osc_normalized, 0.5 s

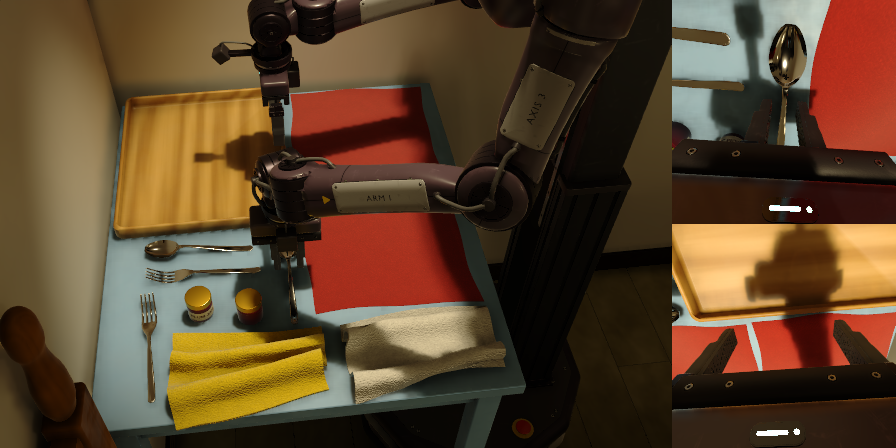R 407 -176 123, 0 0 -100, 0 -100 0, 110. L 410 93 37, 0 0 -100, -100 2 0, 27. Base. Camera 425 891 1039, -8 -65 -75, -99 12 0

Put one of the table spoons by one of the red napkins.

[0.000, 0.000, 0.000, 0.000, 0.000, 0.000, -1.00, -0.003, 0.001, -0.122, 0.003, -0.007, -0.003, 0.53, 0.000, 0.000, 0.000]
